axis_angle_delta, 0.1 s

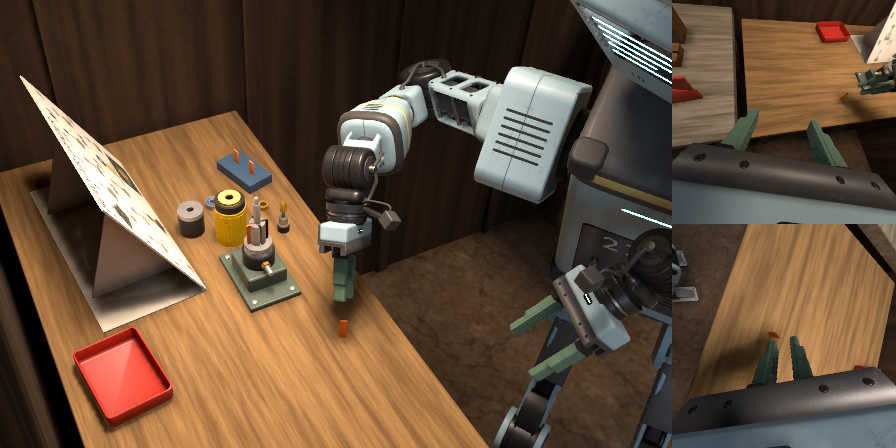R 277 -446 92, 49 26 -83, 86 0 51, 18. L 343 -127 226, 45 -55 -70, -78 -63 -1, 68. Base. Camera 1080 -54 1078, -65 -34 -68, -49 87 4

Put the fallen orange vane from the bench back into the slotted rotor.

right position: 0.3 0.0 0.0; rotation: -0.54 -0.11 0.84 24.6
left position: 0.0 0.0 0.0
base: 0.0 0.0 0.0
